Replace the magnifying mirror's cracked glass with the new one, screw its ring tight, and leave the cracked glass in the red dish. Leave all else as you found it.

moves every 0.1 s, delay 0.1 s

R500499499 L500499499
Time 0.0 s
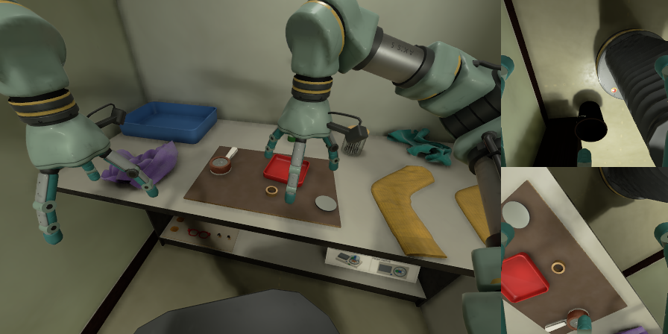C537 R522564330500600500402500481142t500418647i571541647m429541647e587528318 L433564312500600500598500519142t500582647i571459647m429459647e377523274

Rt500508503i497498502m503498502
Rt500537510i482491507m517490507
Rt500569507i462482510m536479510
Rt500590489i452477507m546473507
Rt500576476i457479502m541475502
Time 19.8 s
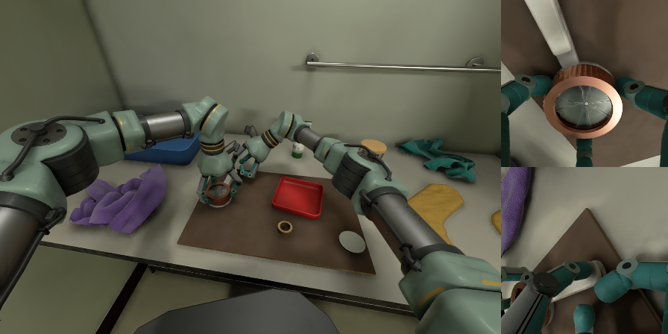C537 R483609391425566493565575506009t500500647i516510609m484509609e556569331 L474607360500600500600500507070t500542646i537478646m463478646e426543309

L499499499500433500500
L499498499500433500500
L499498499500432500500
R500511497t500512492 L500498499500432500500
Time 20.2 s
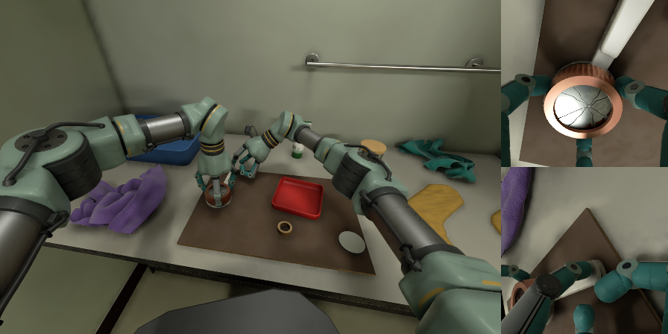C537 R484609391425566493565576506009t500500648i516510609m484509609e556569331 L474607360499600500564501577070t500542646i538478646m463478646e425545309

L500498499500433500500
L500498499500433500500
L499498499500433500500e500513501
R501511498 L499498498500433500500
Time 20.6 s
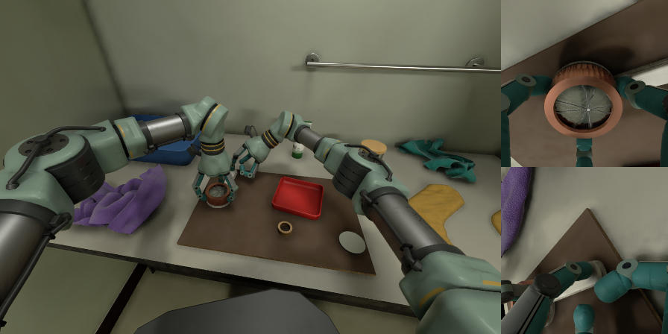C537 R483609391425566493565575506010t500501647i516510609m484509609e557569330 L474607360500600499489501599070t500542646i538478646m463478646e425547309

L499498499500433500500
L500498498500433500500
L500498499500432500500
L500498499500432500500
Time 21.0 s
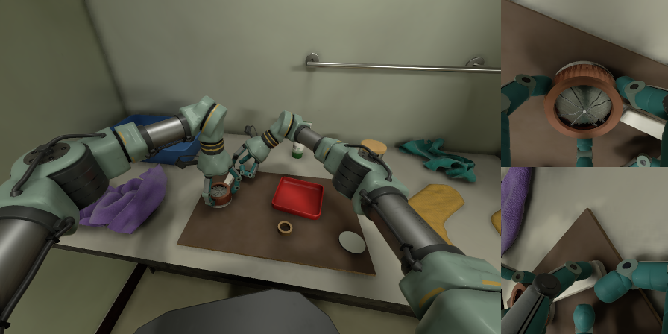C537 R483609391425566493565575506010t500500647i516510609m484509609e557569330 L474607360500600499421501561070t500542646i537478646m463479646e425551310

L499498499500433500500
Rt500511493 L499499499500433500500
L499499499500433501500
L500498499500433501500
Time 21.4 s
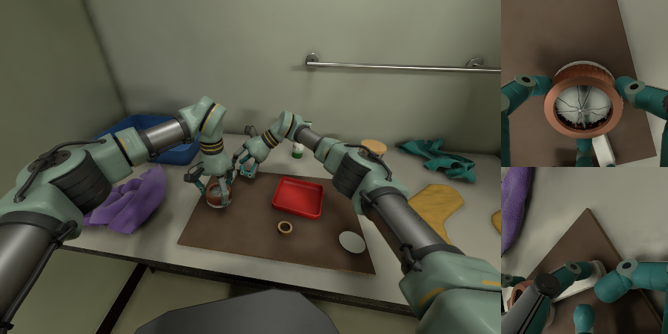C537 R484609391425566493565575506009t500500647i516510609m484509609e556569331 L474607360501600499401501485070t500542646i538478646m463478646e425555310

Re494503500 L500498499500433501500e505515501
L500498499500433500500
L500499500500433500500
L499498500500445500500t500465487m543523477
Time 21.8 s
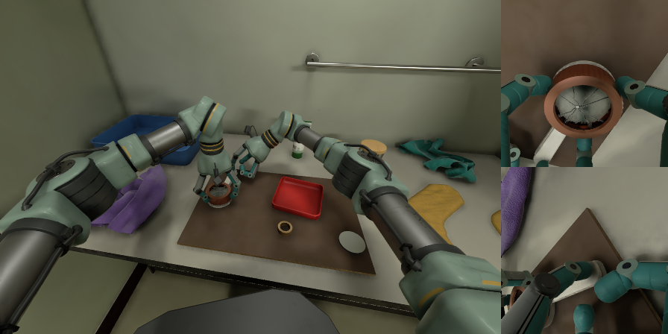C537 R484609391425566493565575506009t500500647i516510609m484509609e556568331 L474607360501600500450500413070t500542646i538478646m463478646e425560310

L499496500500466501500
Rt500511493 L499495500
hold
hold
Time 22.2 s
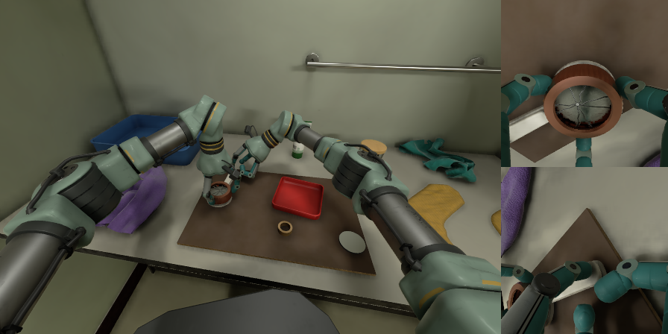C537 R484609391425566493565575506009t500500647i516510609m484509609e556568331 L474606360500600500469500405070t500542646i538478646m463478646e426561310

Rt500511493
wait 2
L500499500
L499501500t500473492i465520486m534519486
L499501501500500500500t500491498i487507497m513507497
L499500502t500501500i501500500m500499500
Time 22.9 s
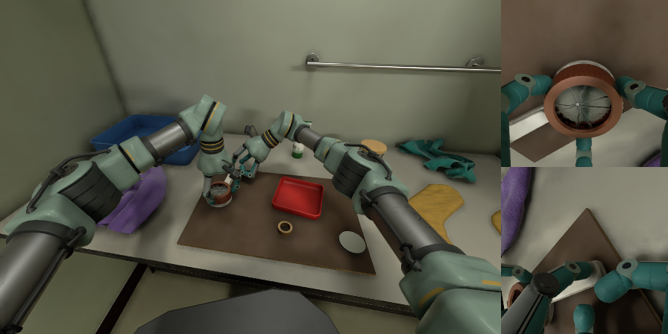C537 R484609391425566493566575506009t500500646i516510609m484509609e556568331 L474606360500600500469500405070t500542646i538478646m463478646e426561310

L499499502500501500500t500502500i501499500m498499500
L500499501500502500500t500502500i502498500m497498500
Lt500502500i503497500m497497500
L500499500500503500500t500505500i505496500m495497500
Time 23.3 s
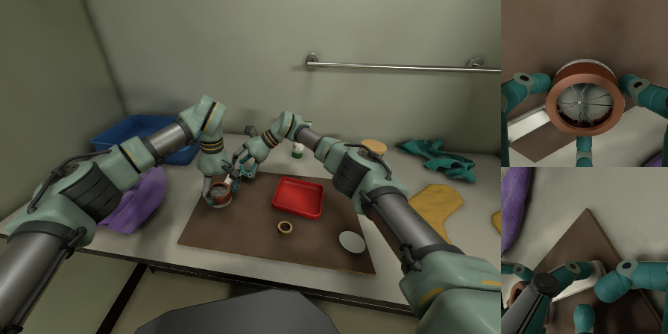C537 R483609391425566493566575506009t500500646i516510609m484509609e556568331 L474606360500600500468500405077t500547646i541477646m461477646e427561310

L500499499500513500500t500505500i503498500
Rt500511494 L500499499500526500500m497499500
L499500499500543500500t500501500
L499500499500555500500m499500500
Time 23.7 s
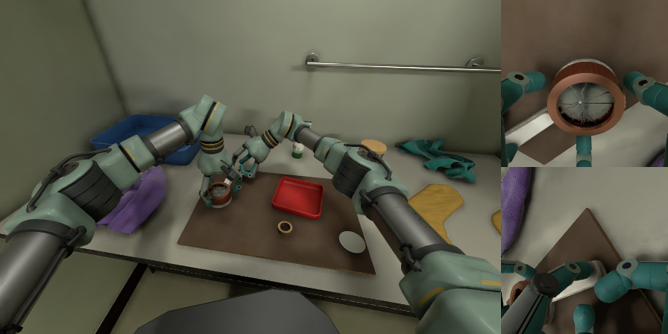C537 R483609391425566493566575506009t500500646i516510609m484509609e556568331 L474606360500600500450500413086t500552646i544474646m457474646e426559310

L499500499500562500500t500499500
L499499500500565500500
L499499500500566500500
Rt500512493 L499499500500566500500
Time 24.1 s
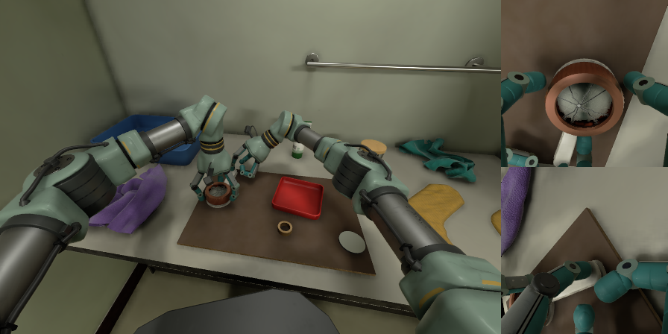C537 R484609391425566493566575506009t500500647i516510609m484509609e556568331 L474606360500600500405500470086t500551646i544474646m456474646e425554310

L500499499500566500500
L500499499500566499500
L500499499500566499500e502495501
L499499500500566500500t500496500i496502500m504502500
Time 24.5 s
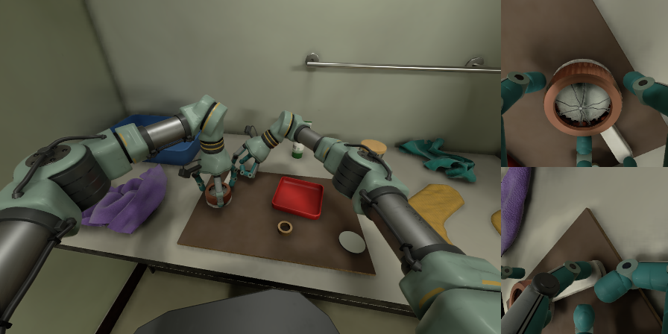C537 R484609391425566493566575506009t500500647i516510609m484509609e556568331 L474606360500600500416500555086t500551646i544474646m456474646e425551310

L499500500500566500500t500495500i496503500m504503500
L500499500500562500500t500495500i496503500m504503500
L500500499500544500500t500495500i496503500m504503500
Lt500495500i500500501m504502500
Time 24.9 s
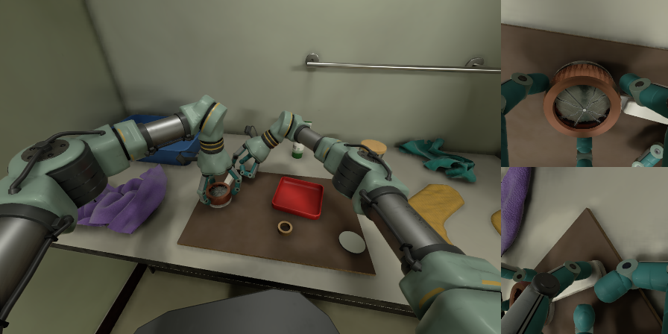C537 R484609391425566493566575506009t500500647i516510609m484509609e556568331 L474607360500600500468500595077t500546646i541477647m460477646e425548310

Lt500495500i501500500m500499500
L499499500t500499500i498501500m502500500
Lt500487497i481511495m519510495
Lt500473492i464521486m536520486
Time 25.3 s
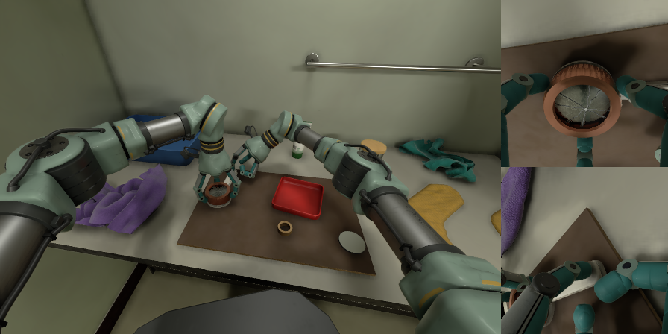C537 R483609391425566493565575506009t500500647i516510609m484509609e556568331 L474607360500600500479500598070t500541646i539478646m463479646e425548309

Lt500464486i455526477m545526476
Lm544525477
hold
hold
L500499500
Rt500512494
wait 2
L499498500500480500500
L498498499500459500500
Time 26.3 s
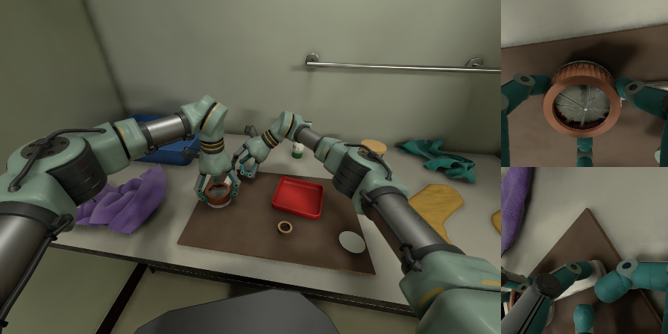C537 R484609391425566493565575506009t500500647i516510609m484509609e556568331 L474607361500600500479500598070t500541646i539478646m463479646e426548310

L498498499500443500500
L498499499500439500500
L498498499500438500500
Rt500511493 L498499498500438500500
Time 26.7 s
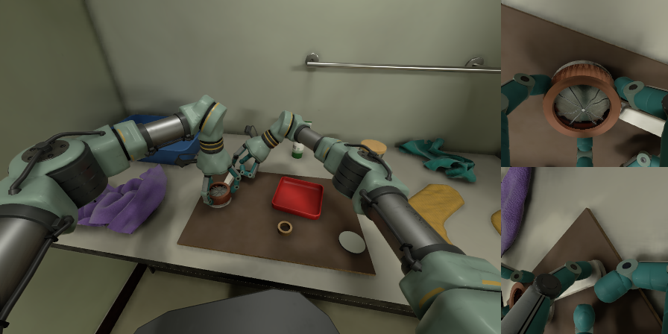C537 R484609391425566493565575506009t500500647i516510609m484509609e556568331 L473606361500600500418500558070t500541646i539478646m463479646e425550310

L499499498500437500500e501514501
L499500498500437500500
L500500498500438500500
L500499498500438500500
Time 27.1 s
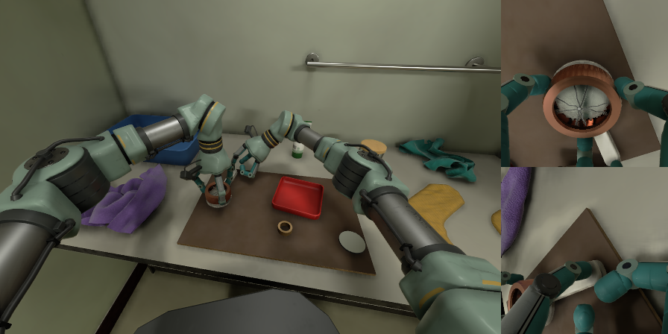C537 R484608391425566493565575506009t500500647i516510609m484509609e556568331 L473606360500600500400500496070t500541646i539478646m463479646e424554310

L500499498500438500500
L500499498500438500500i455524477
L501499498500438500500
Rt500510494 L501499498500441500500
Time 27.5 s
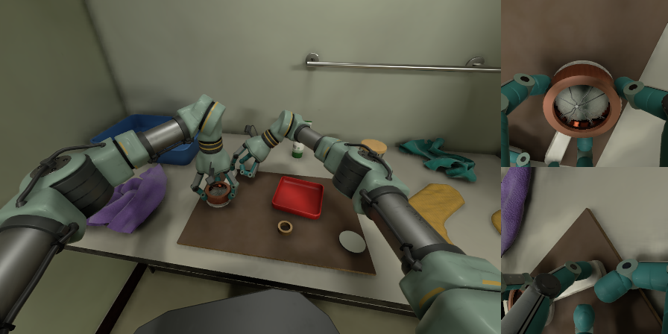C537 R484608391425566493565575506009t500500647i516510609m484509609e557568331 L473606360500600500436500423070t500541646i538477646m462479646e425558310

L501497499500458500500
L500495499
L499496499500493500500
hold
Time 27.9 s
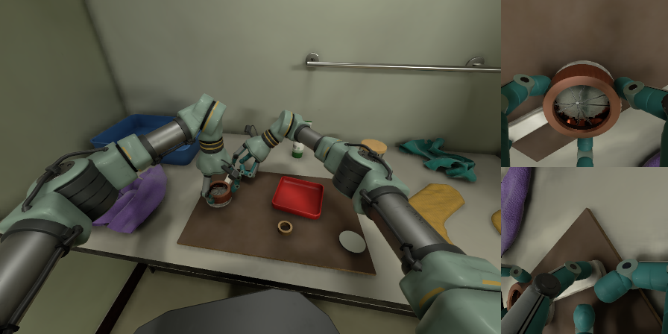C537 R484608391425566493565575506009t500500647i516510609m484509609e556568331 L474605359500600500469500405070t500540646i538477646m462479646e425559310

L499499500
hold
hold
R500502497 L499485499
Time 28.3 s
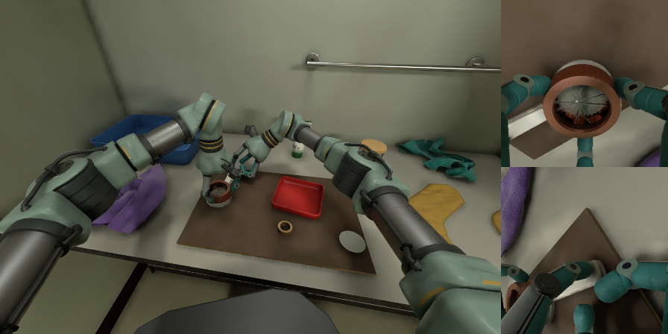C537 R484608391425566493565575506009t500500647i516510609m484509609e557568331 L474605359500600500469500405070t500540646i538477646m462479646e425559310

R500493497 L497472497499501500500
R500483498500500496500 L487464487500503500500
R500476498501500493500 L476466475500506500500
R499473497502500489500t500497501 L465475463500512500500e455492487
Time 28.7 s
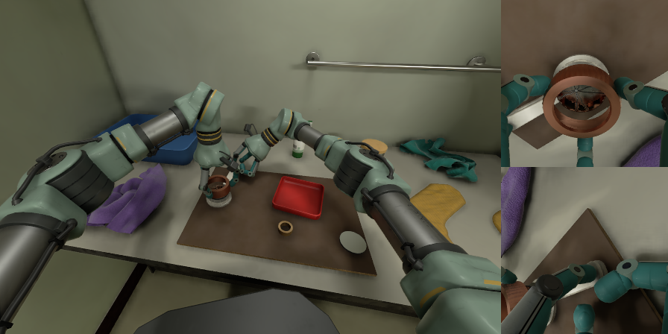C537 R484605391428569493568573506016t500510641i516510609m484509609e557564330 L470595355500600500466500406070t500540646i538477646m462479646e420552307

R497478495502500486500t500492505 L458484457500517500500
R498482496501501484500t500492505 L455493454499519500500m544523477
R498485498501501483500t500495503 L455497454499518500500
R499485498501501483500 L460498459499515500500
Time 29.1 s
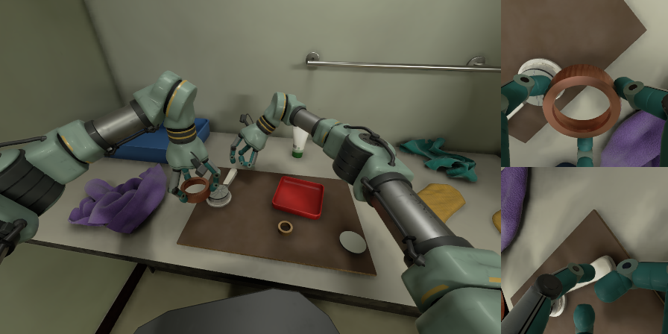C537 R484598391441580495580559506010t500501646i516510609m484509609e552555331 L456591341500600500447500415070t500540646i538477646m463479646e401552301

R499486498502500484500 L468498466499512500500
R500489497501500489500t500499500 L480498478499508500500
L491499489
hold
